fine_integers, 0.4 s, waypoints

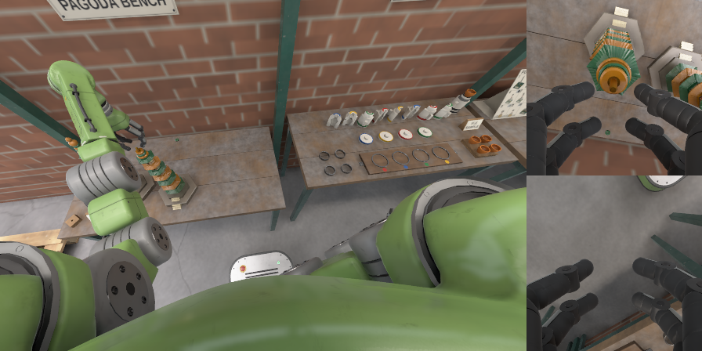R 168 -503 319, 0 0 -100, 58 81 0, 35, tips 18 -26 146, 18 25 146, -18 25 146, -18 -24 146. L 607 420 412, 1 0 -100, -17 98 -1, 35, tips 18 25 147, 18 -26 147, -18 -20 145, -18 19 145. Base. Camera 97 -9 946, 48 -7 -87, -15 -99 0
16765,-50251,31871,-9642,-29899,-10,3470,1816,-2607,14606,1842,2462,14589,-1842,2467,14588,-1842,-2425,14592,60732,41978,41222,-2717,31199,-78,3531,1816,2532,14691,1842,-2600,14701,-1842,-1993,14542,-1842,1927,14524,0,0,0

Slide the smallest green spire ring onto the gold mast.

16735,-50298,31847,-9644,-29907,-19,3545,1816,-2551,14635,1842,2580,14621,-1842,2584,14619,-1842,-2612,14629,57005,44526,44344,-2613,31345,-47,4274,1816,2936,14690,1842,-2864,14697,-1842,-2761,14635,-1842,2790,14618,-13,-36,1
